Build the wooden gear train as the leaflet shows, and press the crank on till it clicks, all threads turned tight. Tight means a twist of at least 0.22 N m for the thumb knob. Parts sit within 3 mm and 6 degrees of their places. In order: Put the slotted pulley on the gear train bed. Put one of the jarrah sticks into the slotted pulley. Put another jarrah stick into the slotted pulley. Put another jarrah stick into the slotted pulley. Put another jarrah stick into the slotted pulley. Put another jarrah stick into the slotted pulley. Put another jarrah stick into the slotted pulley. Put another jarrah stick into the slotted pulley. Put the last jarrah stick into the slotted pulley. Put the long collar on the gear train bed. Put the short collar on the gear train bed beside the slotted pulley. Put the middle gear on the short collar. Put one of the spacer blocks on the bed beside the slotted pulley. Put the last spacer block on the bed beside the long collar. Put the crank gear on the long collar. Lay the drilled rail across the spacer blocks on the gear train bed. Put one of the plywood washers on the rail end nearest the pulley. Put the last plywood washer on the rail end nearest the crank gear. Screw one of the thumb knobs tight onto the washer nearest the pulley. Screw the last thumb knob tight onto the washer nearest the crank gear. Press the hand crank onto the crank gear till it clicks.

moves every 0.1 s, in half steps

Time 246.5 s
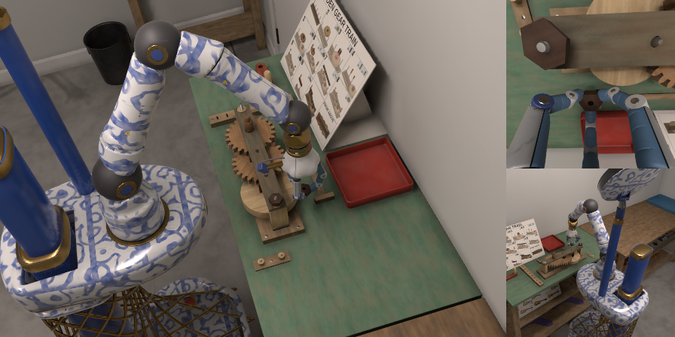C549 R492789483501600500528500596023t500480645i517510645m483510645e430676487

R448456597500448503500
R449456598498448501500
R449456596500448500500
R451456594501450502500
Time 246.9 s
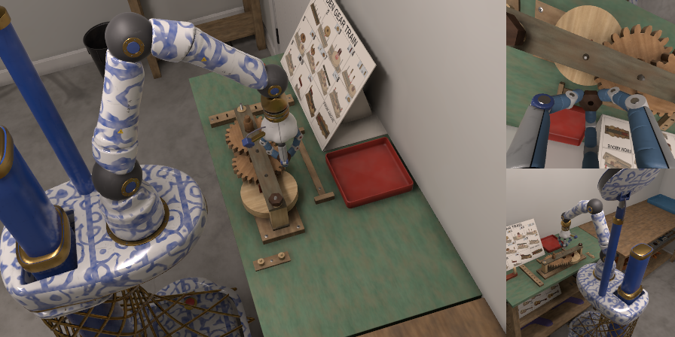C549 R481780503501600500490500600023t500480645i517510645m483510645e417670488

R449458596500450503500
R450456597501448502500
R449456596500448500500
R448456594500450500500
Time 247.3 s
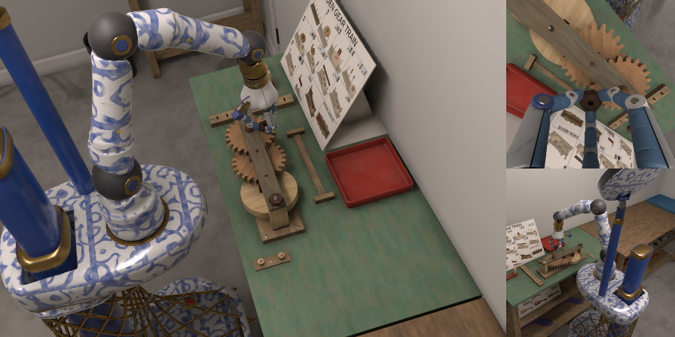C549 R470771523501600499454501589023t500480645i517510645m483510645e410668488

R449458596501450502500
R451460594501450502500
R449468596500448503500
R451482594498450501500
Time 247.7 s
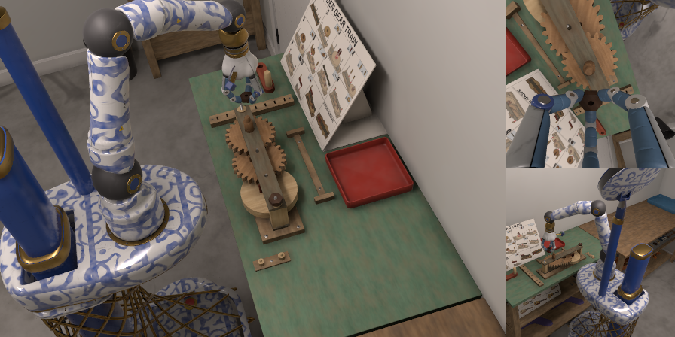C549 R460763543501600499425501566023t500480645i517510645m483510645e407668490

R461516574500460500500e499512538
R474548549503474500500
R485560524501486502500
R496554508
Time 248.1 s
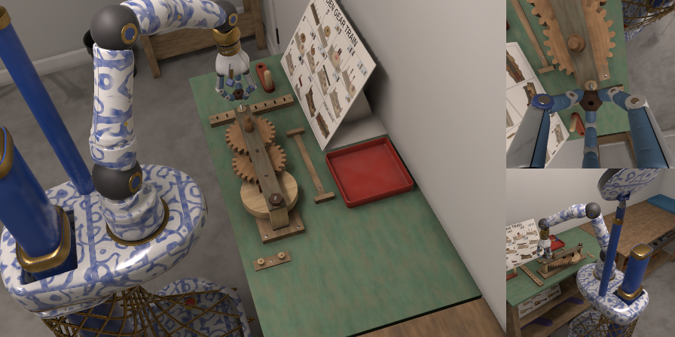C549 R455772552500600499415501552023t500480645i517510645m483510645e408670498

R500532500
hold
hold
hold
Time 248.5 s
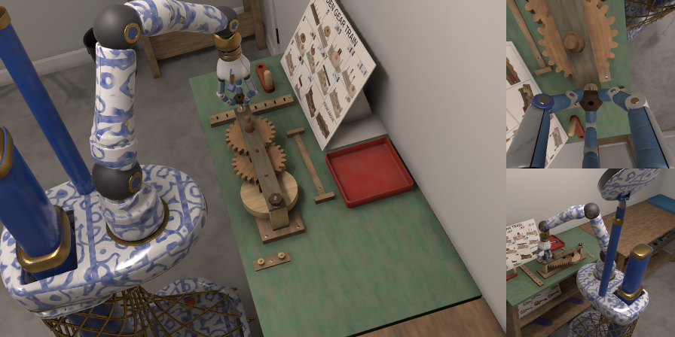C549 R455775552500600499415501552023t500480645i517510645m483510645e409671500

R500504500503500500500
R500510500
R500516500
R500518500t500522488m529484480
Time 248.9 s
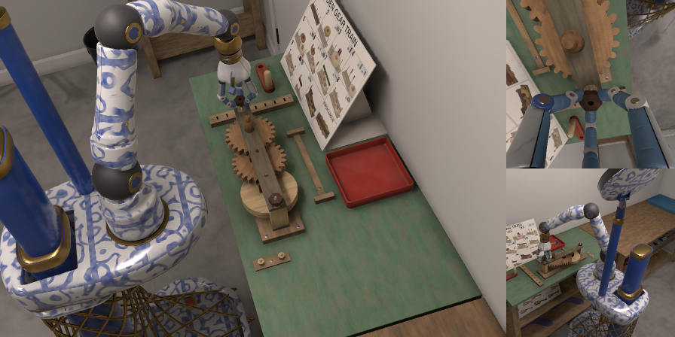C549 R455778552500600500415500552023t500480645i517510645m483510645e410672500

R500522500
R500524500
R500516500
hold
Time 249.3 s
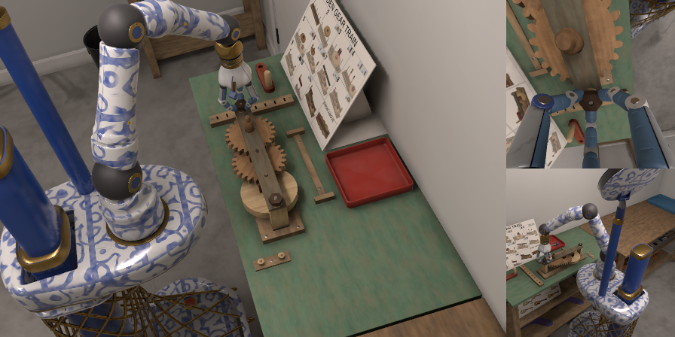C549 R455781552500600500415500552023t500480645i517510645m483510645e411673501

hold
R500504500500530500500t500521489i473484482m528485482
R500504500500564500500t500519490i475485484m525486484
R500504500501592502500t500517491i477486485m523487485
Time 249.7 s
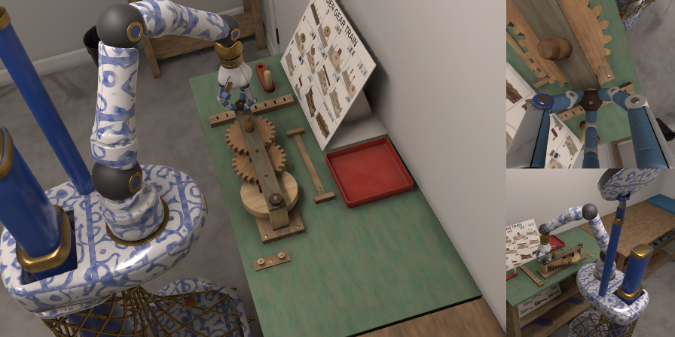C549 R455781552500600500428500569023t500480645i517510645m483511645e410673502

R500504500501610502500t500516492i478487487m522487487
R500504500500620500500t500516492i478488487m521488488e480506520
R500504500500622500500t500515493i479489488m520488489
R500504500501622502500m519488489
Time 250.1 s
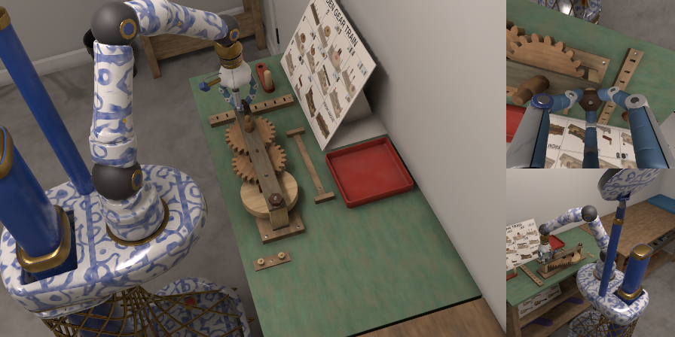C549 R455781552500600500512500599024t500480645i518510645m483511645e406673505

R500504500501622502500t500515493
R500504500501620502500i480490489
R500504500500622500500e478508524
R500504500500622500500
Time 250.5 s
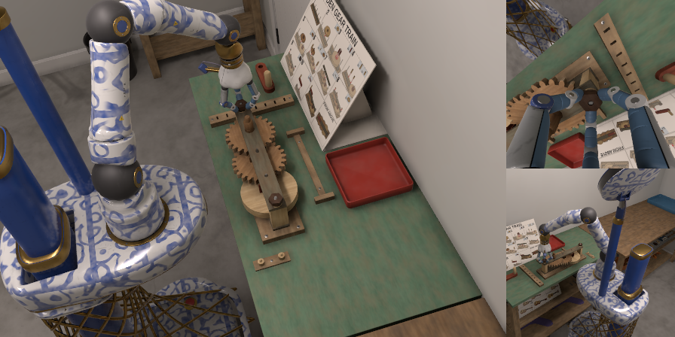C549 R455781552500600500584500555024t500480645i518510645m483510645e403674508

R500504500500620500500
R500504500501622502500
R500504500501622502500t500514494m518489490e475514526
R500504500500622500500
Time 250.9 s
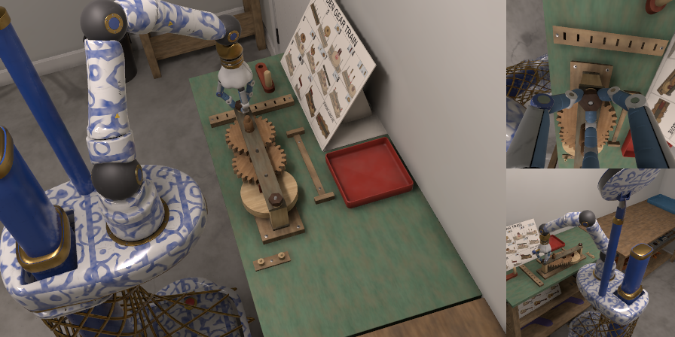C549 R455781552499600500596501472024t500480645i518510645m483510645e398676513

R500504500500622500500
R500504500500622500500
R500504500500620500500
R500504500500620500500e471524534
